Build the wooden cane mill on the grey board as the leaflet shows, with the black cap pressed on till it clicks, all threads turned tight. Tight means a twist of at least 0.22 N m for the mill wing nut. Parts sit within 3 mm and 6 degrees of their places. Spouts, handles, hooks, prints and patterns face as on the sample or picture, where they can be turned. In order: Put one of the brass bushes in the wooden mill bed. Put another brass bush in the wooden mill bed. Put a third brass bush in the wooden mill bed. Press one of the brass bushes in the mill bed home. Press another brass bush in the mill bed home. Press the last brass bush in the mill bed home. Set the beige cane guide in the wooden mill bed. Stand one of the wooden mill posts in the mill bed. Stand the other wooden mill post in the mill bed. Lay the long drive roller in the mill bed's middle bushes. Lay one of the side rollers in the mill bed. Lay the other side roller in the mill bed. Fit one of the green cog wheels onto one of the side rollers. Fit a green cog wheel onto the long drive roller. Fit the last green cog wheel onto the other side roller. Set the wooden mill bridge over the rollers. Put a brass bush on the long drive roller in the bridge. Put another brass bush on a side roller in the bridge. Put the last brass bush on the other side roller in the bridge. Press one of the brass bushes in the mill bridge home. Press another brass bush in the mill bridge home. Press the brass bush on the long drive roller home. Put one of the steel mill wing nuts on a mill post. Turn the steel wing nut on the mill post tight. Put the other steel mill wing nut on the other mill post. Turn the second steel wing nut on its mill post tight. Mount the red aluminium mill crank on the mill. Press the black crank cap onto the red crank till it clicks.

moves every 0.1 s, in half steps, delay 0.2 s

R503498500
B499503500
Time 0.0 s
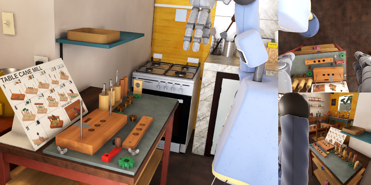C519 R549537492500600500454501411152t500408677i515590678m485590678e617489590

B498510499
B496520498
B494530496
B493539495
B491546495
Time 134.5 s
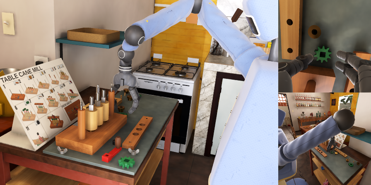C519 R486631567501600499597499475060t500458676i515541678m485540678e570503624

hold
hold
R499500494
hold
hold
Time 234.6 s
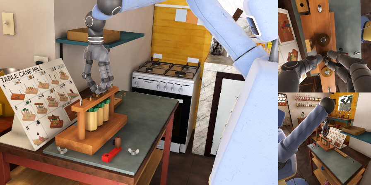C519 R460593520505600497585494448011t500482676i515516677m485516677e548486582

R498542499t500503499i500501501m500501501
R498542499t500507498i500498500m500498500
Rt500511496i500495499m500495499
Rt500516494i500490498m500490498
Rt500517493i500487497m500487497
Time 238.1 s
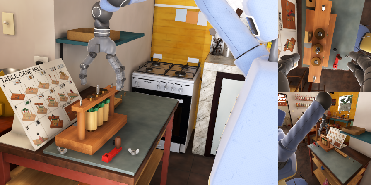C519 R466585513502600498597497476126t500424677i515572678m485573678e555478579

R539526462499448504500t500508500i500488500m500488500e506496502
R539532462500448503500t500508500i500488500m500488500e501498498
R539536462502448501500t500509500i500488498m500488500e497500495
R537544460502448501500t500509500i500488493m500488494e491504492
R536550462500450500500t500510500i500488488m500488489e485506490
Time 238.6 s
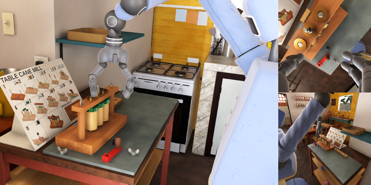C519 R477592503499600499596501526097t500435677i515554678m485555678e558475578

R536558462501448498500t500510500i500487485m500487484
R537562463501448498500t500510499i500489489m500489488
R535564464501448498500t500511491i500490494m500490493
R536562465501448498500t500512486i500492499m500492498
R537562463501448498500t500512484i500495500e473512470
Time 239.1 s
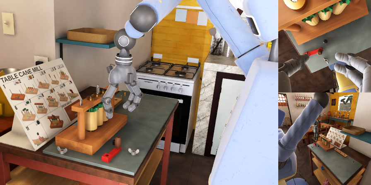C519 R487607493500600500572500570061t500450677i515533662m485533662e554476573

R536562465501448498500t500511490
R533560465501452498500t500508495
R529558470500458500500t500506499m500499500
R520552478500470500500t500505500
R513538487500484500500t500498502
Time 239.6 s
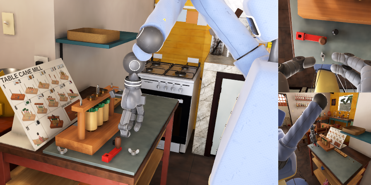C519 R497624485501600502530498595035t500468659i515526660m485526660e546479564

R505518494500494500500t500502500
R501502498500498500500
hold
R501498498
hold
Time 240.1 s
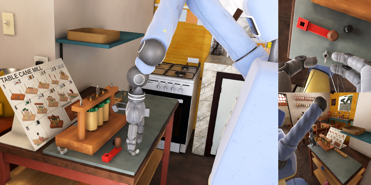C519 R500633482501600502514498599031t500472659i515525660m485525660e541483561

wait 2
R500498500
hold
R501500498
Re501498496
hold
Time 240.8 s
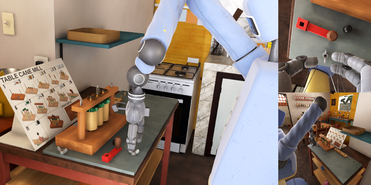C519 R499633482501600502514498599030t500473659i515525660m485525660e541483561

hold
R501520496500502500500
R501542496
R501546496500502500500
R501538496
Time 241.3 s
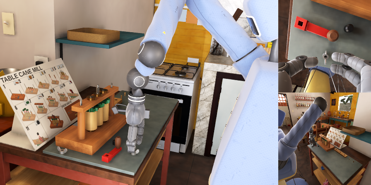C519 R500637482501600502515498599030t500473659i515525660m485525660e540483560

R501520498
hold
R501500498
hold
R501500498t500503500i500496500m500496500
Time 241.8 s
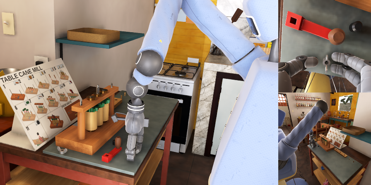C519 R500643482501600502516498599029t500473658i515525660m485525660e535488559

Rt500504500i500495500m500495500
R501498498t500504500i500495500m500495500
Rt500503500i500495500m500495500
Rt500503500i500495500m500495500
Rt500503500i500495500m500495500
Rt500504500i500495500m500495500
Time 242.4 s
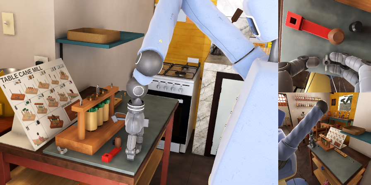C519 R500643482501600502516498599020t500477658i515520660m485520660e535488559

Rt500504500i500495500m500495500
Rt500504500i500495500m500495500
Rt500501500i500495500m500495500
Ri500499499m500499499
Rt500503498i500498498m500498498
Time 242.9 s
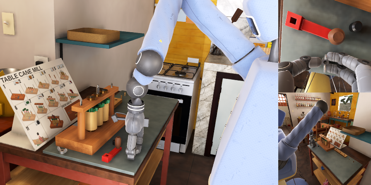C519 R500643482501600502516498599009t500482659i515513660m485513661e535488559

R500496497t500506496i500497497m500497497
R500480497m500496498
R501464498t500506497i500495498m500495498e520478501
R501472498e516482500
Re503496500
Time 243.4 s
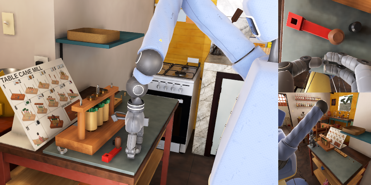C519 R499642482501600502516498599007t500483658i515512660m485512660e536487560

hold
hold
R494470501500506500500
R485438503502514501500
R467420506502518501500
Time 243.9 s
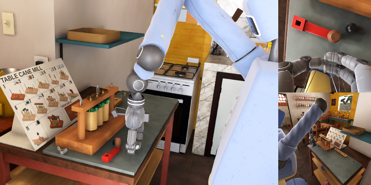C519 R499638482501600502516498599006t500483658i515511660m485512660e538485559

R450414508502518501500
R434416511500518500500e528476497
R426422512501516498500
R422424511501516498500
R423426510500516500500
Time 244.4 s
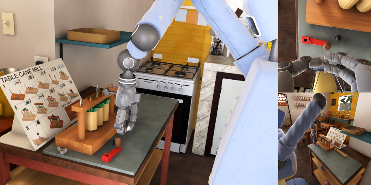C519 R488618484501600502531498595006t500483658i515511660m485512660e547477561

R423426510502516501500
R422428511502516501500
R420436513500514500500
R423446512500512500500
R436468510502510501500
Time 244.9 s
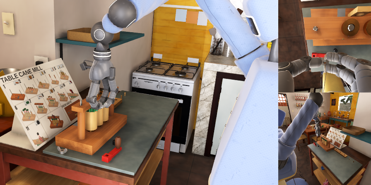C519 R466598488502600502546497589006t500483658i515511660m485512660e549474555

R457494506502508501500e483508471
R479502501e489508486
hold
hold
hold
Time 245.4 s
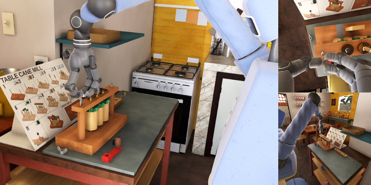C519 R451591490503600502553497585006t500483658i515511660m485512660e545475547

R501500498t500505498m500494497
hold
R497504497
R488512496502496501500
R485518496500494500500
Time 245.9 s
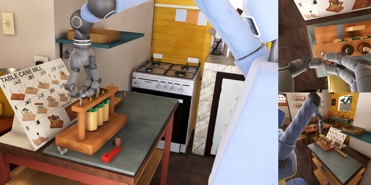C519 R451591490502600502553497585006t500483658i515511660m485511660e545475547

R493514497
R501508498499500502500
R504504498
R506502499
R503502500
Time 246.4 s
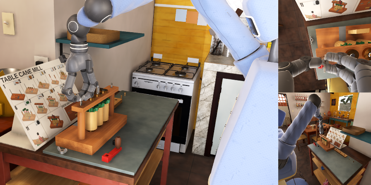C519 R449595490502600502551498586006t500482658i515511660m485511660e543477547

R500500500
R498500499
hold
R499498494
R501498496
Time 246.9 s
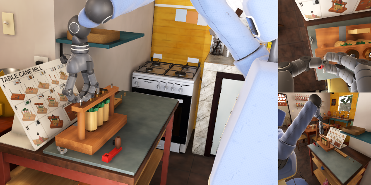C519 R449596490502600501551498586006t500482658i515511660m485511660e542478547

R503500497
R504500498
R501502498
hold
hold
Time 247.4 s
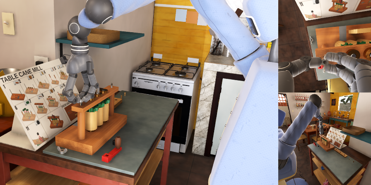C519 R449597490502600501551498586006t500482658i515511660m485511660e542478547

hold
R501502498
R501508498501500498500
R501510498
R501508498500504500500
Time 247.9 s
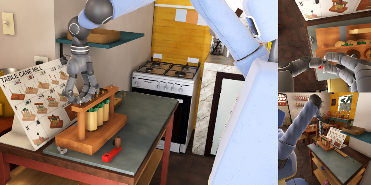C519 R449597490502600501551498586006t500482658i515511660m485511660e542478548

R501504498502528501500
R501500498502556501500
R500502497500576500500
R501502498500588500500
R501500498500592500500
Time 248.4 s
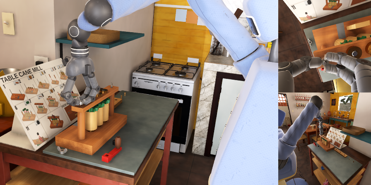C519 R449599490502600502567497574006t500483658i515511660m485512660e540481550

R501500498500592500500e476534527
R501500498500582500500
R501500498501568498500
R501500498501540498500
R500502497500514500500
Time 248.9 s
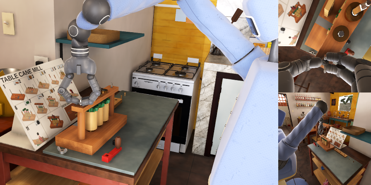C519 R449599490502600500600498500006t500483658i515511660m485512660e534489559

hold
R501500498
Rt500504499i500497499m500496498
Rt500501499i500499499m500498499
R501498498t500499500i500501500m500501500
R501496498t500498500i500502500m500502500
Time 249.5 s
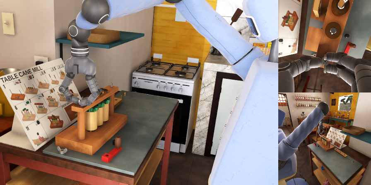C519 R449599490502600499598497482007t500482658i515511660m485512660e533492561

R500494497t500497500i500503500m500503500
R500490497501500498500t500496500i500504500m500504500
R501484498t500489500i500514500m500514500
R504482498501500496500t500484503i500521502m500520502
R504480498499500494500t500483510i500526514m500525514
R505482497t500479518i500519516m500519516
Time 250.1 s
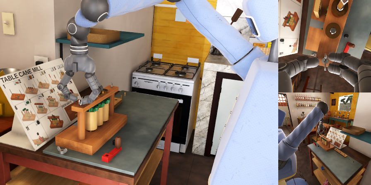C519 R449597490504600500598496482026t500473658i515521660m485522660e533491559

R507484498500500497500t500486514
R511484499501500496500i500507505m500507505e507486485
R513484497501500496500t500498502i500504503e512480482
R514486496500500497500e513482484
R515488497498500496500e512484489
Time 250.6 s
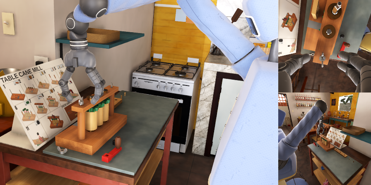C519 R451592490508600500598492482074t500450677i515547677m485547677e535488556

R514488498498500496500
R513488500500500497500
R508492499
hold
hold
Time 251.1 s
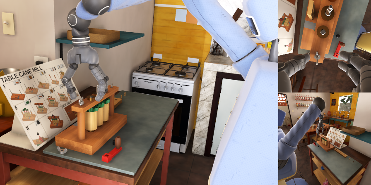C519 R454590490511599499598489482076t500450677i515548678m485548678e538483554

hold
R503510497501500498500
R505520497
R506518502
R510508510498500499500
R526502519
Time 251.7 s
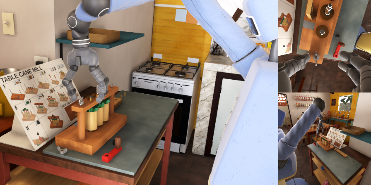C519 R455592490511599499598489482076t500450677i515548678m485548678e537484554

R543498520
R550496502
R548498479
R530498460t500503500
R509498448
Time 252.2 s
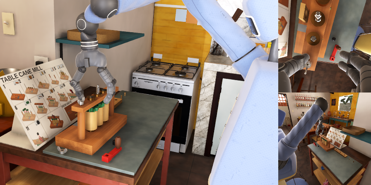C519 R463593493512599498598488482078t500448677i515548678m485548678e540484563

R481500447t500503500
R460500460500498500500
R450502488
R452500515t500497500e487506474
R470498537t500496500
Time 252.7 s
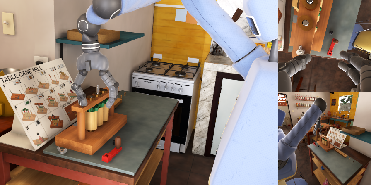C519 R463593483512599499598488482072t500454677i515548678m485549678e537485556

R492496548t500495500
R519496546
R540496533t500497499
R551498507t500500499
R549498483
